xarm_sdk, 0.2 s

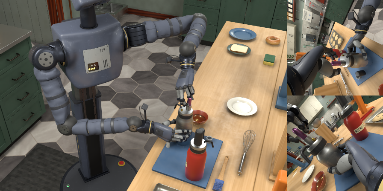R 476 251 103, -1 98 -18, 100 1 1, 72, tips 15 6 125, 20 96 127, 4 91 125, -13 90 122, -28 92 108. L 476 268 243, 40 20 -89, -45 89 -1, 39, tips 15 -20 124, 24 -73 125, 7 -74 126, -10 -41 65, -21 -39 59. Base. Camera 1365 -476 1106, -70 41 -59, 50 87 1
right.set_servo_cartesian([476.4, 250.9, 102.8, 176.7, -79.7, 93.6])
right.set_gripper_position(640)
right.move_thumb(14.5, 6.1, 124.9)
right.move_index(20.0, 95.7, 127.1)
right.move_middle(3.6, 91.1, 125.2)
right.move_ring(-12.8, 90.5, 121.9)
right.move_little(-27.6, 92.4, 108.1)
left.set_servo_cartesian([475.9, 267.7, 243.3, -179.5, 26.6, -152.7])
left.set_gripper_position(343)
left.move_thumb(14.8, -19.8, 124.5)
left.move_index(23.8, -73.5, 125.2)
left.move_middle(6.7, -73.5, 125.5)
left.move_ring(-9.9, -40.6, 65.4)
left.move_little(-21.3, -39.3, 59.3)
base.move(0.0, 0.0, 0.0)

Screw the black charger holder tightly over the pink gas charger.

right.set_servo_cartesian([476.5, 250.9, 103.0, 176.9, -79.7, 93.5])
right.set_gripper_position(507)
right.move_thumb(16.6, 42.3, 119.0)
right.move_index(19.8, 86.1, 128.1)
right.move_middle(4.4, 76.8, 123.3)
right.move_ring(-12.2, 84.7, 121.9)
right.move_little(-27.6, 92.5, 108.3)
left.set_servo_cartesian([475.1, 267.9, 246.5, -179.6, 26.8, -152.8])
left.set_gripper_position(342)
left.move_thumb(14.7, -19.9, 124.5)
left.move_index(23.7, -72.9, 125.2)
left.move_middle(6.7, -73.6, 125.5)
left.move_ring(-9.9, -40.6, 65.3)
left.move_little(-20.7, -39.3, 59.7)
base.move(-0.1, 0.0, 0.0)
